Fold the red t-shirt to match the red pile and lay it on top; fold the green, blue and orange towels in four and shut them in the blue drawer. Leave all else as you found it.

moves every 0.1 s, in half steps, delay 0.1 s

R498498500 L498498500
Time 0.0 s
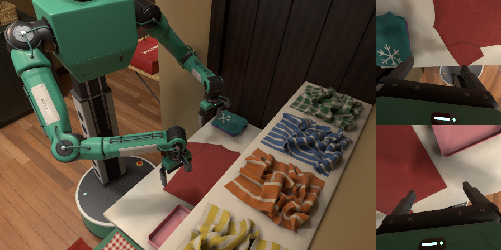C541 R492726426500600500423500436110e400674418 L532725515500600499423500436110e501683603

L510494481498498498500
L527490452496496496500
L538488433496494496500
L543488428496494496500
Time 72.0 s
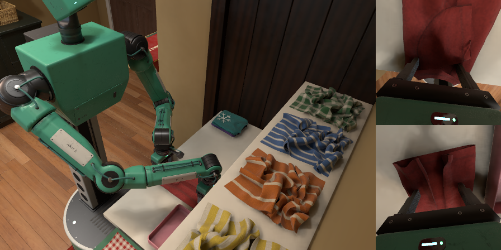C541 R525758422500600500438500421088e435693401 L476757461500600500438499422088e471725551

R496474500500498500500e503490488 L496480502500502500500
R496466500500496500500 L498468500500504500500
R496464500500496500500 L498464500
R498464500 L498464500500502498500
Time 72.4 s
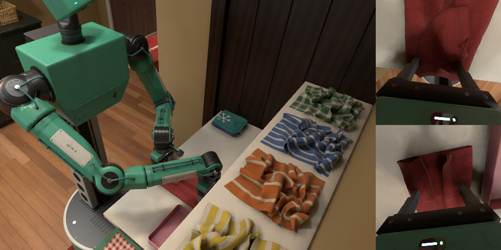C541 R525753422500600500440500420088e435691398 L475752461499600500436499423088e472725550

R498464500500496500460 L502466500500506500460e527492490
R495478493502484498460 L520478504500514500460e558476503
R493490487502474496460 L541488510500522500460e581462516
R493496485503470494474 L551492513500528500474e584454522
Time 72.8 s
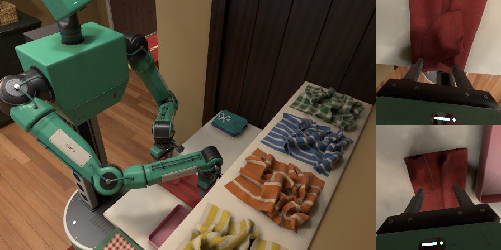C541 R525747421501600501447501415047e435690394 L479746462500600499431500428047e483720551

R491496485503468494500 L551492513500528500500e580450522
R491494485503468494500 L551490511500528500500e574446521
R492494483503468494500 L551490513500528500500e568444520
R491496485503468494500 L551492513500528500500e554452519
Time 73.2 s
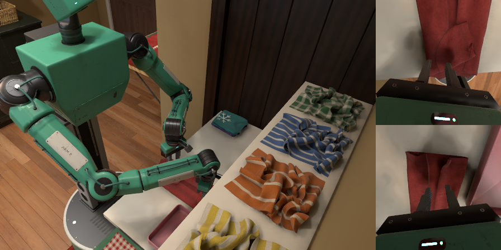C541 R524746418505600503469504405032e431690389 L491744465500600500417500445032e500708556

R491496485503468494500 L551492513500528500500
R493494485503468494500 L551490513500528502500
R492494483503470494500 L549490511500528500500
R491494485503470494500 L551492511500528500500
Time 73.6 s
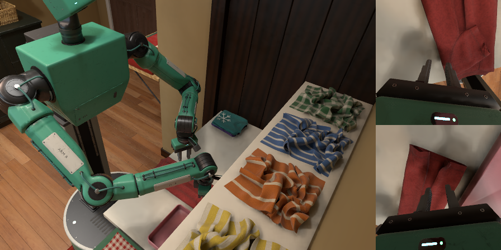C541 R522745414508599507496507400032e428690384 L504743468500600500406500467032e507701560

R491496485503468494500 L551492511500528500500
R491496485503468494500 L551490513500526500500
R491494485502470496500 L549490513500526500500
R491494485503470494500 L549492513500528500500
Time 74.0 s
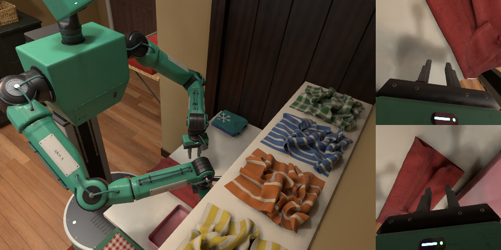C541 R521745411510599510518509402032e426689380 L514742470499600500401499485032e512694563

R491496485503470494500 L550492507498528500500
R497500488501472494500 L540498480494528499500
R507502493501474494500 L533506451490528501500
R509504493501476494500 L526510436490528503500
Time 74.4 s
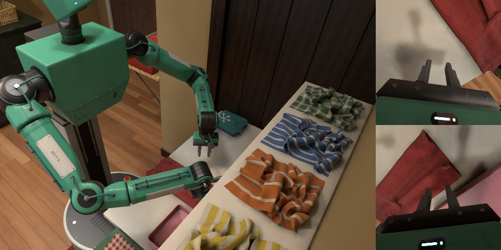C541 R521744408512598514539508408032e424688377 L525741468499600497400499507032e515691561

R509504491499478494500e508488497 L526510434490528503500
R509504491499478494500 L526510436488528503500
R509502493501476492500 L526508438488528503500e503514446
R509502495501476492500 L526508436488528503500e501514442
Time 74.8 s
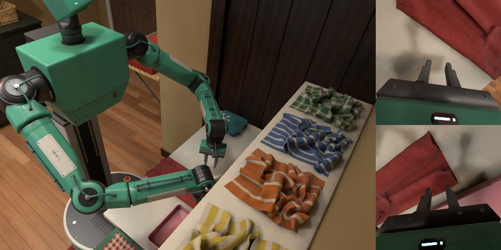C541 R523746406513598516556506417032e425687377 L531744453494599490404497529032e517694549

R507504493499478494500 L526508436488528503500
R509504493499478494500 L526508438490528503500
R509504493501476494500 L526508436490528503500
R507504493501476494500 L526508438488526503500
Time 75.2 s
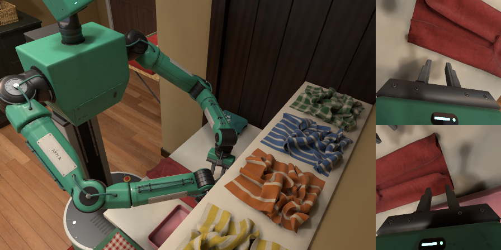C541 R526747405515597518570503428032e427685377 L537747439488598484413497550032e519694536

R507504493501478492500 L524508440488526503500
R504510496 L516512453492516501500
R500516500500496498500 L507518467
R496520500 L504520474500500498500
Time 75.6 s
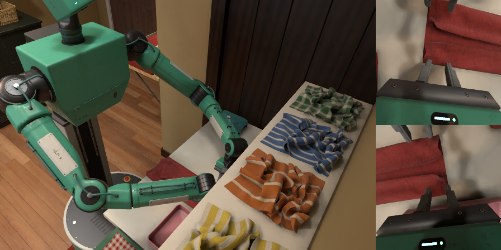C541 R528749404516597521578500438032e427686378 L542750427483596480422499562032e519694526

R496518500 L504518476
R496512500 L501510484
L499502494
hold
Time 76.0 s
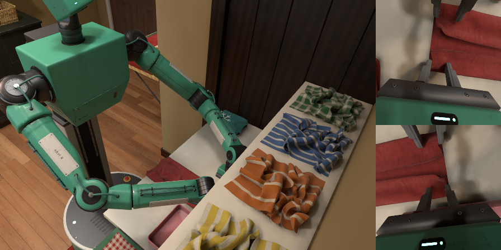C541 R527753404516597521579500438032e427687379 L543753423483597480422499562032e518695522

hold
hold
R498502500 L498502500
R498506500 L498506500
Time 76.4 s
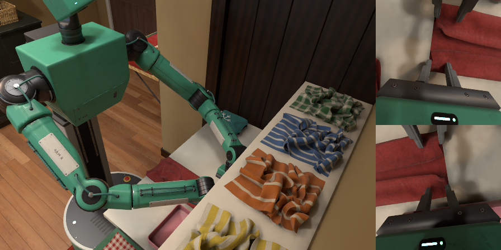C541 R527753404516597521579500438032e427687379 L543753423484597480422500562032e518695522

R498508502 L498506500
R498508502 L498506500
R498508502 L498508500
R498508500 L498506500
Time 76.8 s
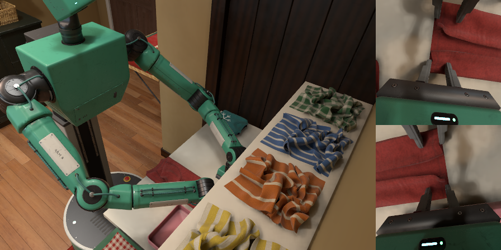C541 R527755404516597521579500438032e427688380 L543755423484597480422500562032e518695521

R498504500 L498502502
L496500502
hold
R498498500
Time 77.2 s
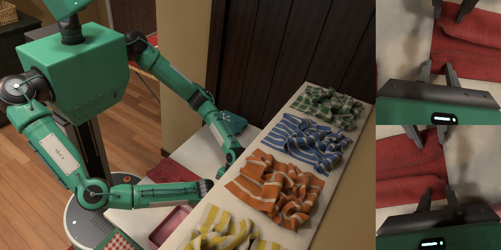C541 R528756404516597521579500438032e427688380 L543756423484597480422500562032e517696521

hold
R498500500 L498500500
L498502500
R498500502
hold
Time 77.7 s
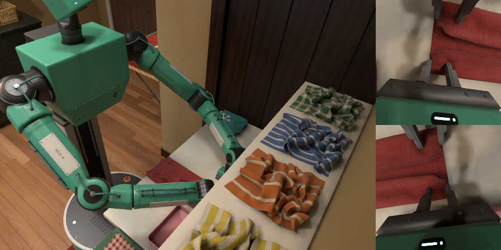C541 R528757404516597521579500438032e428688381 L543756423484597480422500562032e517696521

R498500500
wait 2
R496500500 L498502500
R496502500 L498504500
R498502500
R498502500
hold
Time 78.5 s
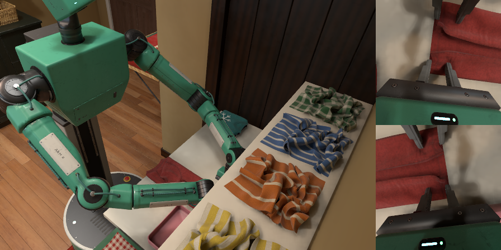C541 R528757404516597520579500438032e428688381 L543756423484597480422500562032e517696521

hold
R498504500
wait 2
R496504500500500500495 L496504502500500500495
R494504501500500500490 L496504502500500500490
R494504503 L494504503
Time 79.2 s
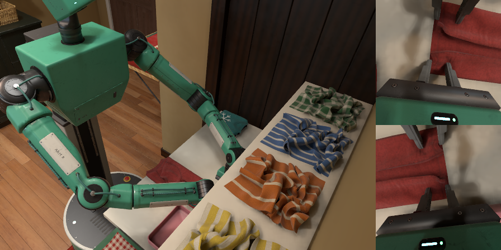C541 R528757404517596520579500438022e427688381 L543756423484596479422500562022e517696521

R494504503500500502497 L494504503500500500497
R492504503 L494504503
R494504503500500500496 L494504503500500500495
R494504503 L493504505
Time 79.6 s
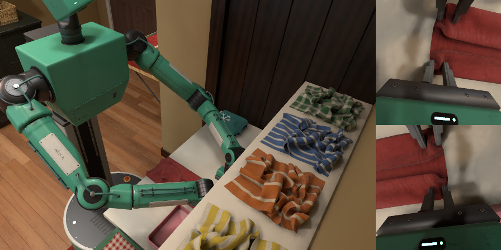C541 R527757405516597520579500438016e427689381 L542756424484596479422500562015e517696522

R492504503500500500495 L493504505502500500496
hold
R494506503500500502495 L494502503500500500494
R489504507500500502495 L491502505500500500494
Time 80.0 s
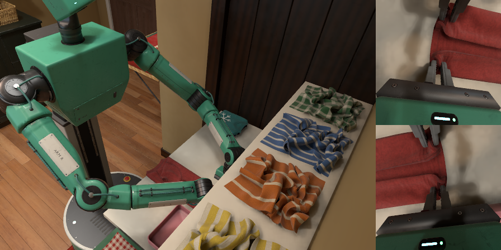C541 R526757405517597520578499438004e426689380 L542756424484597480422500562003e517696523

R487504509 L489504507
hold
hold
L496504502
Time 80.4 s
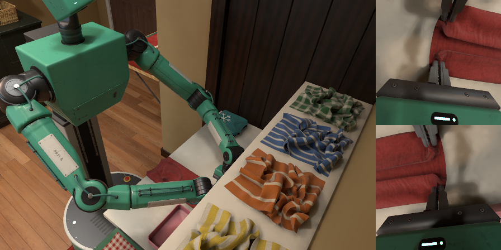C541 R525757406516597520578500438004e426689380 L541756425484596479421500562003e517697524

R496504502
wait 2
R485492509500500498500 L487490509498500498500
R476478516496500496500 L478478516496500496500
R474468518495500493500 L474470518497500494500
R476464518497500494500 L474468518497500494500
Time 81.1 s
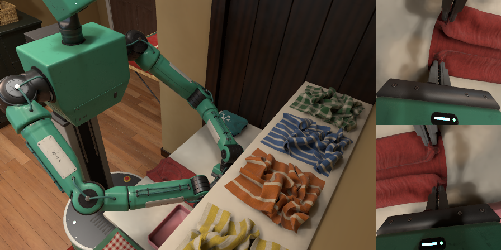C541 R522754408518597518578497438003e421690376 L538754428486596478421503562003e517697530

R474468518497500494500 L476468518497500494500
R474468518497500494500e486494481 L476470516494500495500
R476468518496500496500 L476470518494500495500
R476468518496500496500 L474470518496502496500
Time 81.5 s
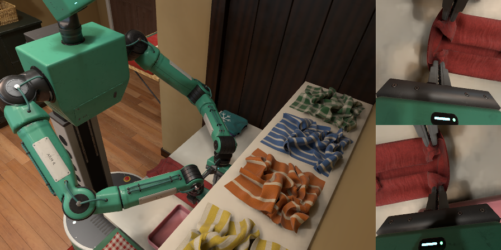C541 R517747412523596515578491438003e417690372 L533747431490596474422509561003e517696538

R474470518496500496500 L474470518496502496500
R474470516496500496500 L474470518497500494500
R474468518497500494500 L474470518497500494500
R474466520497500494500 L474468518496500496500
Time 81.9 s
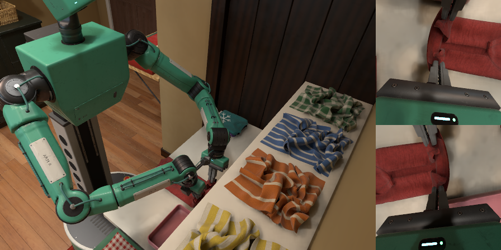C541 R512741416526596512578486438003e414690369 L528741435494596471422514561003e517695544

R472468519496500496500 L474466520496500496500
R474466520496498496500 L474464520496500496500
R472462519496498496500 L474462520496500496500
R472462519496500496500 L472462517496500496500
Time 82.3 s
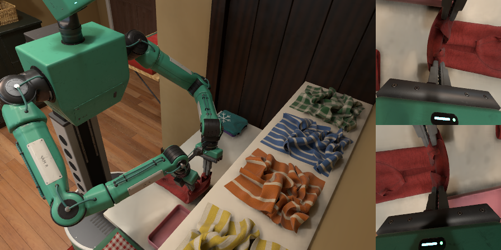C541 R507733420530595509577481439003e411689366 L523733440498595468423519561003e517694550

R472464519496500496500 L472464519498500496500
R472464519496500496500 L470466519498500496500
R472470519496500496500 L472470519496500496500
R472474519496500496500 L472474519496500496500
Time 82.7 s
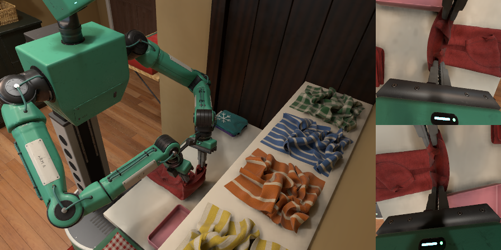C541 R501725425534594506576476440003e410688365 L516725445501594466423523560003e517692555

R472482519496500498500 L472480519496500496500
R474488518496500496500 L474486518496502496500
R483494512 L483494510
hold
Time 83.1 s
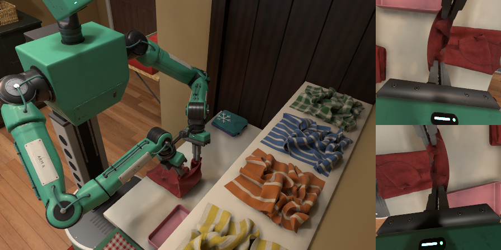C541 R496722429536593504576473440003e409689365 L512722448504593463425527560003e516691559

R498498500
L498498500
hold
hold
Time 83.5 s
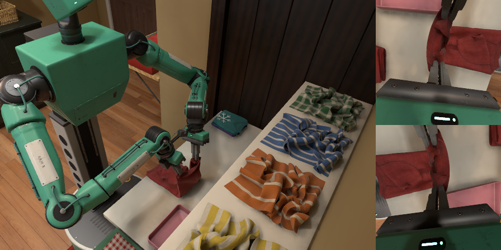C541 R496722429536593504576473440003e410689365 L512722448503593464425526560003e516691559

L498498500
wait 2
R489500507 L489500507498500498500
R478502516498500496500 L478502516496500496500
R472504519497500494500 L472504519497500494500
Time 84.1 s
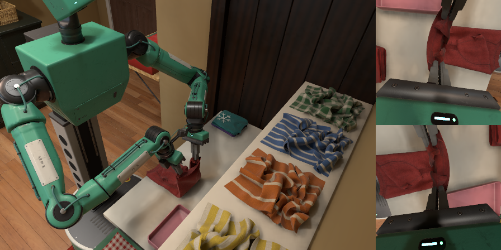C541 R495722430537593504576473440003e409690365 L511722449504593463425528560003e515691562

R470508519494500495500 L470506519497500494500
R470512519494500495500 L470510519496500496500
R472514519497500494500 L472514519496500496500
R472516519497500494500 L472516519496500496500
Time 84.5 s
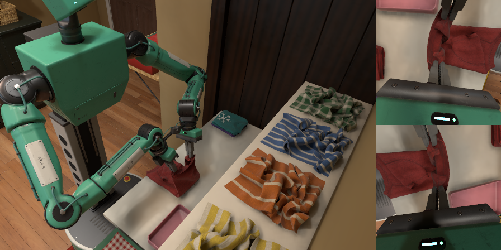C541 R489724435541591501574467442003e406693366 L505724454508591460426532559003e512691567

R472518519496500496500 L472518519497500494500
R472520519496500496500 L472520519497500494500
R474520518496500496500 L472520519496500496500
R472520517496500496500 L472520519496500496500
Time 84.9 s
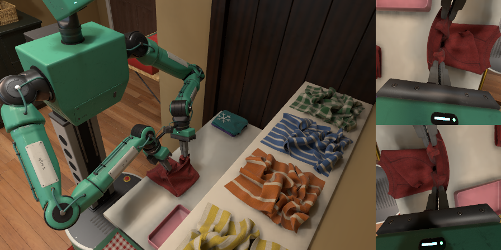C541 R483729439544590498573463443003e403696368 L499729458512590458427537558003e508692573

R474520518496500496500 L474520518496500496500
R474522520496500496500 L476522518496500496500
R476522518496500496500 L476522518496500496500
R476524518498500496500e491512505 L474524516496500496500
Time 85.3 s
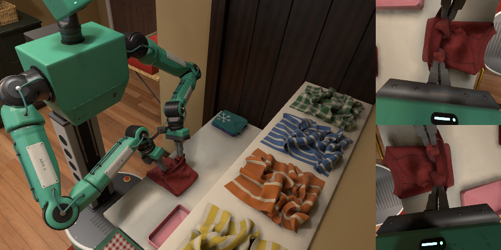C541 R478734443547588496572459444003e401700370 L494734463514588455428541557003e504692579

R476526516498500496500 L476526516498500496500
R477526514496500496500 L476528516498500496500
R476530516 L476530516498500496500
R478532516498500498500 L478532516498500496500
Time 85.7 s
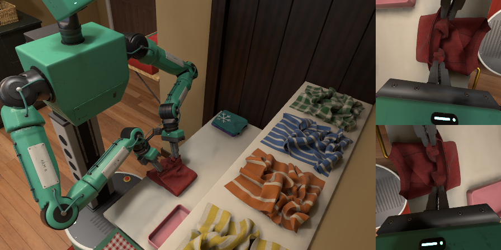C541 R473740447549587494571456445003e398703372 L489740466517587453429544556003e500694583

R479532514498500496500 L480534516498500498500
R479534514498500496500 L479534514496500498500
R481536514498500498500 L479534514
R485524511 L485524511498500498500
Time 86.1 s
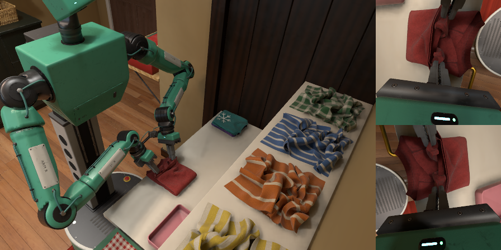C541 R469748450551585493569453445003e394707375 L485748469518586452430546555003e495694587

L494508503500500498500
hold
R498500498
hold
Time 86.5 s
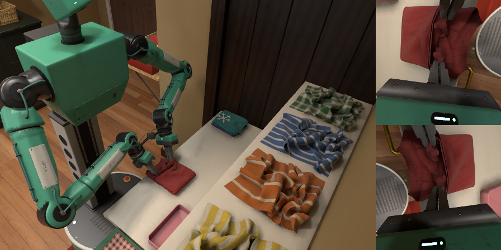C541 R468750451551586492570453445003e394708375 L484750470519585452431547555003e494695587

hold
R494498503 L494498503
R489500505 L491500505
R489500507 L489500507
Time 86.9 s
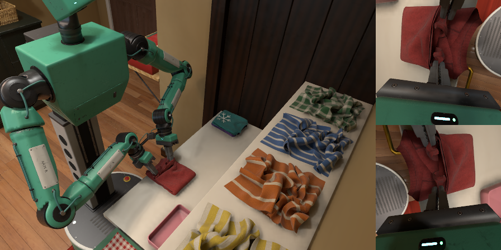C541 R468750451551586492570453445003e393708375 L483750471519585452431547555003e494695588

R489500507 L489500507
R489500507 L489500505
R489500505500500500511 L489500505500500500511
R492498503 L491498505
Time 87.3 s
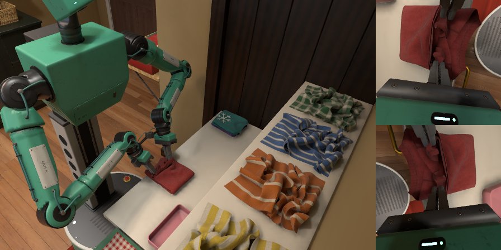C541 R465750453551586492570454445005e393709376 L481750472519585451431547555014e493694589

R494498503500500500517 L494496503502500500508
R496498504 L494496501502500502500
R496496502502500502500
L496498502
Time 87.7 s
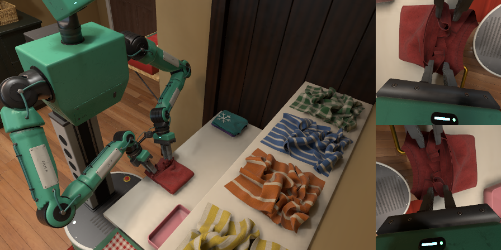C541 R465750454551586493570454445022e393709377 L480750473518586452430545555022e493694589

R496498500
hold
L498498500
hold
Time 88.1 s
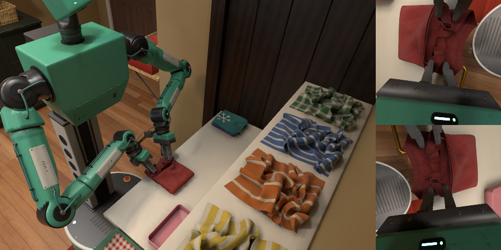C541 R464750454550586493570455445022e393709377 L480750473518586452430545555022e493694589

B498500500
B489500500
B476500500
B463500500
B452500501
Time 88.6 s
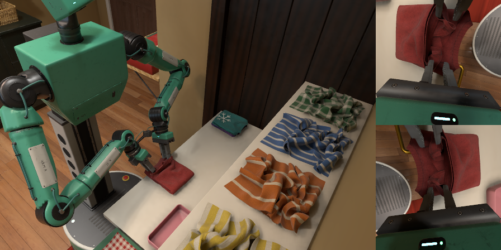C541 R459750458550586493570455445022e385709383 L475750477518586452430545555022e486694595

B445500501
B441500500
B441500500
B446500501
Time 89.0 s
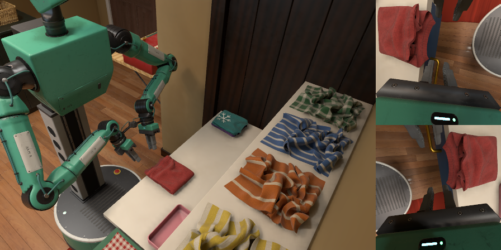C541 R439750474550586493570455445022e365709398 L455750493518586452430545555022e466694611

B453500501
B462500500
B475500500
B489500500
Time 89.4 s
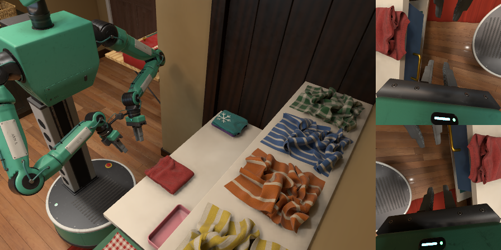C541 R424750486550586493570455445022e352709409 L440750505518586452430546555022e452694621

hold
hold
hold
hold
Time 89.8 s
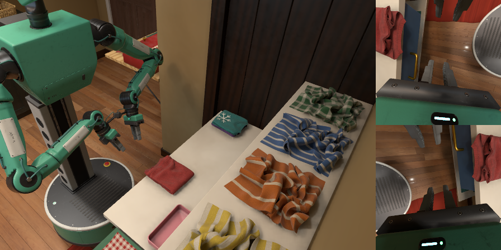C541 R424750486550586493570455445022e352709409 L440750506518586452430545555022e452694622

hold
hold
hold
R496494480507506509528 L504500502499500494538
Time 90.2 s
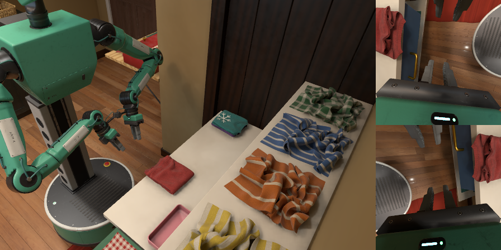C541 R423750487550586493570455445022e352709409 L439750506518586452430545555022e452694622

R491488463514514519500 L509502507497498490500
R490486457516516522500 L511502509495498487500
R490486457516516522500 L513502509495498487500
R490486457516516522500 L515502509497498488500
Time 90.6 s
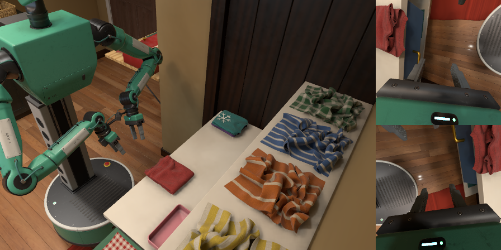C541 R422748479538593498569470434050e348707404 L442751507525583450433552553060e450693625

R492486457516516522500 L515502509497498488500
R492486457516516524500 L513504509495496487500
R492486459516516524500 L511502509495496489500
R490486457516516522500 L511502509495498487500
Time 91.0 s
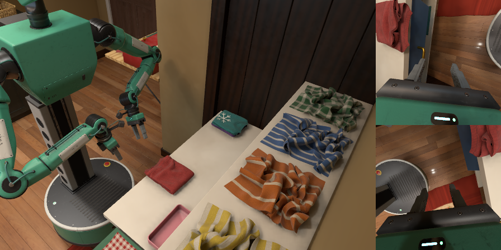C541 R421745470521597506564491424050e345704399 L445752509533579448437559550060e448692627

R496486457514518519520 L514502505495498487525
R526486462507522515500 L509504495494496483500
R555490465499528510500 L504506482492494479500
R567492466495532508500 L502506478492492479500
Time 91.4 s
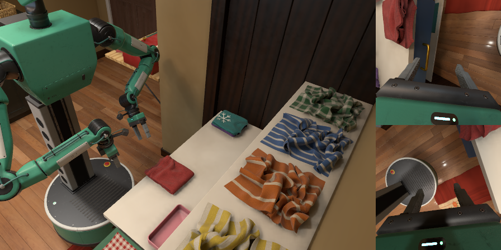C541 R424742460510599512551505414070e348702398 L448753509543572446443568545085e443695627

R567492466495532508500 L502506478490492479500
R570490464495532508500e557486513 L502506476490492477500
R568492464493532507500 L502506476490492477500
R567490466493532505500 L502504478490494479500
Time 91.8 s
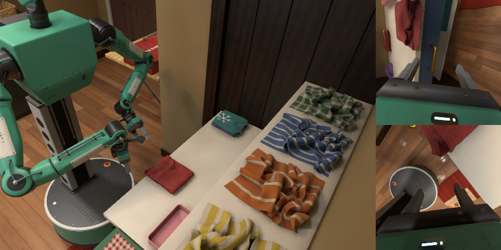C541 R442741452505600506525504403070e360699402 L449755503559558444454581536085e434704623

R567490466493530505500 L502504478490494479500
R567492466493530507500 L500504478490492479500
R567492468495532508500 L500504478490492479500
R560498483498530504500 L500502478490496481500
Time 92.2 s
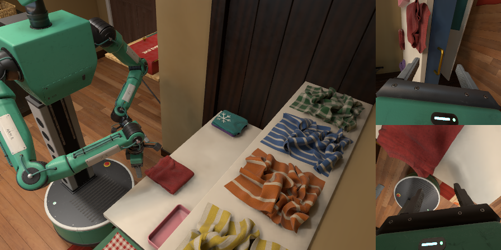C541 R455740445500600501504501400070e373696407 L450756499569546443464589528085e426711619

R555504497498528500500 L496502478489498485500
R552508503498528498500 L496502478489500487500
R554508505498528498500 L496500478489500485500
R554506505500528498500 L496500478489500485500
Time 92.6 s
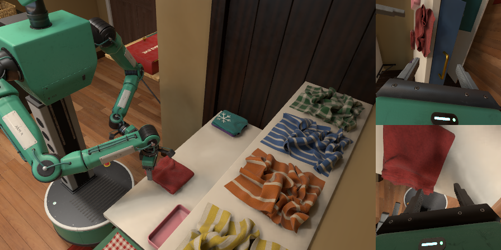C541 R468741444499600500482500402070e382694415 L450756494574532441475595520085e422715614

R552506503500528498500 L496500478491500487500
R552508503500528498500 L496500478489500487500
R552508505500528498500 L496500478489500487500
R554506505498530498500 L494500477489500487500
